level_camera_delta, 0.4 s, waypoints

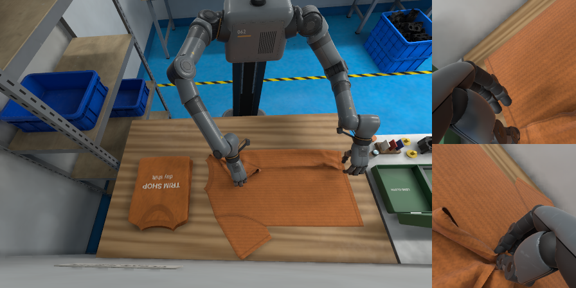R 45 929 312, 0 100 0, 30 0 -95, 0, tips 17 47 120, 25 59 125, 6 57 124, -13 54 121. L 535 891 346, -1 100 0, 2 0 100, 30, tips 17 -23 124, 26 -70 124, 6 -70 124, -15 -70 121. Base. Camera 957, -7 87 48, 100 8 0

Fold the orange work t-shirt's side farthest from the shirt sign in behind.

R501494492500501500520t500480504i501506500m500508501r499510500 L499503514500500500495t500497500i500502500m500501500r500502500 B500500500
